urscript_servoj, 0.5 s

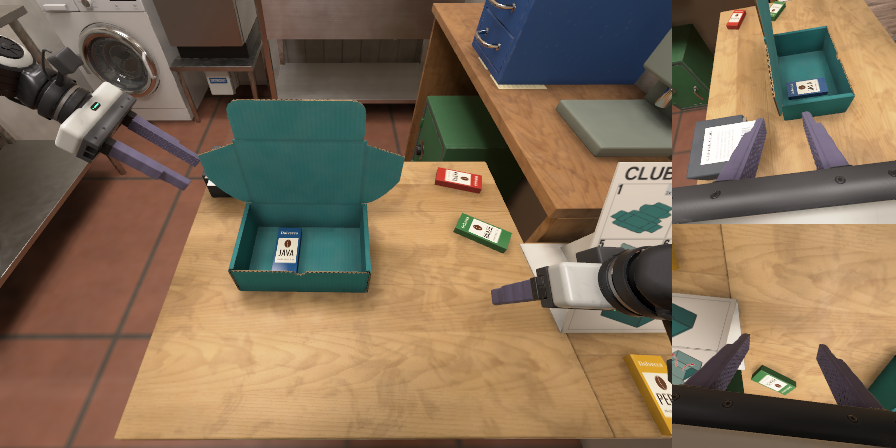R joints 102 85 -120 143 -123 69 67, 351 -311 97, 34 -1 -94, 5 100 1, 96. L joints 90 48 -102 54 143 -81 -94, 565 271 174, -1 -71 -71, -100 2 0, 52. Torso joints 384. Base. Head 0 52. Camera 145 0 547, 62 0 -78, 0 -100 0
servoj([1.7718, 1.4873, -2.0974, 2.4898, -2.1487, 1.1978, 1.1661]) # right
rq_move(63) # right
servoj([1.5707, 0.8400, -1.7795, 0.9362, 2.4928, -1.4065, -1.6417]) # left
rq_move(151) # left
set_torso([0.384])
set_base([0.000, 0.000, 0.0000])
set_head([0.0007, 0.9019])

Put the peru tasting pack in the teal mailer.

servoj([1.7529, 2.1191, -1.9902, 2.4784, -1.9941, 1.1710, 0.4802]) # right
servoj([1.5693, 0.8397, -1.7802, 0.9364, 2.4917, -1.4042, -1.6425]) # left
set_torso([0.385])
set_base([0.000, 0.000, 0.0001])
set_head([-0.0003, 0.9014])
